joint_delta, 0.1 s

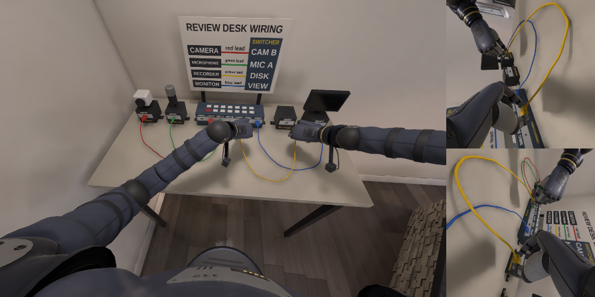R joints 102 54 -133 99 15 -3 21, 620 -247 927, 69 -12 -72, 16 99 0, 6, tips 15 32 124, 15 61 126, 6 45 63, -10 43 56, -22 42 51. L joints 37 14 -48 99 18 -61 -36, 608 -6 926, 68 19 -71, -25 97 1, 6, tips 15 -32 124, 17 -61 125, 7 -45 62, -10 -43 56, -22 -42 51. Torso joints 723. Camera 125 8 1428, 61 7 -79, 11 -99 0

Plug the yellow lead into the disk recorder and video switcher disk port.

R472444501394489619489494t502516496i503485495m500500500r499500500l500500500 L551488478393614588397494t502478492i503522491m500500500r500500500l500500500
